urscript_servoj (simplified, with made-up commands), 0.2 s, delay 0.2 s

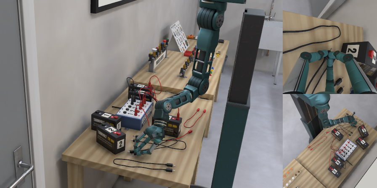R joints -60 -2 88 25 -54 69, 300 361 33, 58 33 -74, 75 -57 33, 7, tips 0 -15 151, 4 2 150, -13 8 151. Torso joints 791. Base. Camera -57 1632 888, 25 -89 -39, -95 -30 6
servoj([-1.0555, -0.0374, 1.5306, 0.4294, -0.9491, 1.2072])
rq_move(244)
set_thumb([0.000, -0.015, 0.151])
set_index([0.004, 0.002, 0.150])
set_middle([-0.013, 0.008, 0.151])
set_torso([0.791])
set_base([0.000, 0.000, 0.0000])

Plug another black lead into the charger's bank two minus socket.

servoj([-1.0574, -0.0433, 1.5702, 0.4176, -0.9793, 1.2265])
rq_move(255)
set_thumb([0.000, -0.007, 0.147])
set_index([0.001, 0.000, 0.147])
set_middle([-0.004, 0.002, 0.146])
set_base([0.000, 0.000, 0.0001])
